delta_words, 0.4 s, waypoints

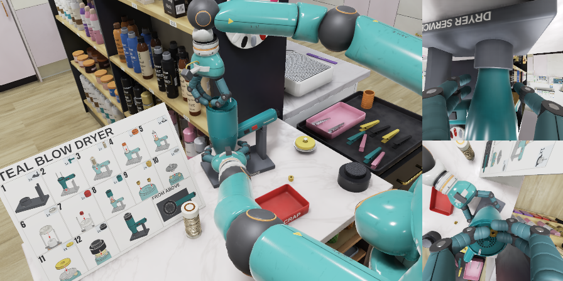R -40 489 802, -2 100 0, -80 -1 61, 5, tips 0 -12 130, 12 6 129, -12 13 131. L -11 650 813, -9 34 94, -100 -1 -9, 74, tips 0 46 145, 12 -45 146, -12 -46 147. Base. Camera 735, -5 60 80, 100 8 0

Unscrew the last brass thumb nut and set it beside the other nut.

R right 2 down 1 near 1 ccw 25 close 5t500504498i500501500m500493497 L right 0 open 1t500500500i500499500m500500500 B500500500
